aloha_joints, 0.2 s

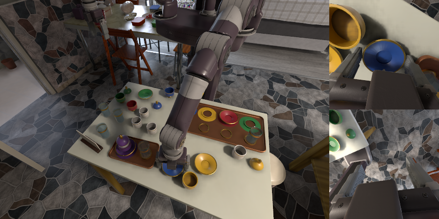R joints 53 15 28 102 0 35 -53, 278 -474 1099, 0 0 -100, 0 -100 0, 94. L joints 0 93 5 37 0 45 26, 584 187 822, -1 0 -100, 45 -90 0, 94. Torso joints 857. Base. Camera 794 314 1433, -54 -40 -74, -56 83 -4
[-0.002, 1.625, 0.088, 0.653, 0.003, 0.784, 0.462, 1.00, 0.923, 0.263, 0.489, 1.788, 0.001, 0.603, -0.924, 1.00, 0.857, 0.000, 0.000, 0.000]

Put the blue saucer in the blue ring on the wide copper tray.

[-0.002, 1.626, 0.090, 0.653, 0.003, 0.778, 0.462, 1.00, 0.922, 0.263, 0.489, 1.787, 0.001, 0.604, -0.923, 1.00, 0.857, 0.000, 0.000, 0.000]
